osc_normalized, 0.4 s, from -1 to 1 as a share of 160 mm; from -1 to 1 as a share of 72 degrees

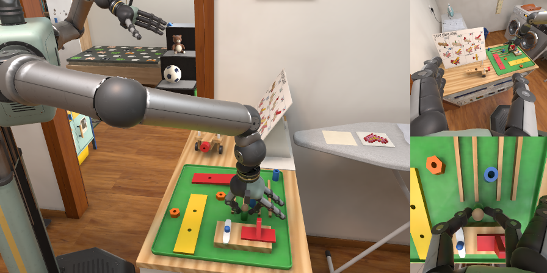R 607 -438 40, 8 20 -98, 91 -41 -1, 20, tips 0 -20 145, 23 103 129, 0 17 147, -23 103 129. L 468 183 447, 63 -61 -48, -72 -69 -6, 126, tips 0 76 145, 23 -74 147, 0 -74 147, -23 -74 147. Base. Camera 289 -1081 659, 26 84 -47, 95 -30 -1

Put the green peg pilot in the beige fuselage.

[0.000, 0.000, 0.000, 0.000, 0.000, 0.000, 0.98, 0.000, 0.061, -0.039, 0.000, -0.045, 0.038, 0.000, -0.121, -0.067, 0.000, -0.045, 0.038, 0.000, 0.000, 0.000, 0.000, 0.000, 0.000, -1.00, 0.000, 0.000, 0.000, 0.000, 0.000, 0.000, 0.000, 0.000, 0.000, 0.000, 0.000, 0.000, 0.000, 0.000, 0.000]
